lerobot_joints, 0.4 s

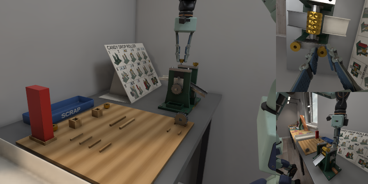R joints 33 34 -17 77 10 70 -165, 434 -394 215, 0 0 -100, 91 40 0, 23. Torso joints 326. Base. Camera 150 548 312, 47 -84 -28, -87 -49 3
{"j1.pos": 32.9, "j2.pos": 33.9, "j3.pos": -17.4, "j4.pos": 77.3, "j5.pos": 10.2, "j6.pos": 70.5, "j7.pos": -164.8, "grip.pos": 17, "t1.pos": 325.8, "forward.pos": 0.0, "left.pos": 0.0, "turn_left.pos": 0.0}

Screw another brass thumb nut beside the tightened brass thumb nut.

{"j1.pos": 32.7, "j2.pos": 34.4, "j3.pos": -17.7, "j4.pos": 77.8, "j5.pos": 10.5, "j6.pos": 69.5, "j7.pos": -163.0, "grip.pos": 9, "t1.pos": 325.8, "forward.pos": -0.1, "left.pos": -0.1, "turn_left.pos": 0.0}
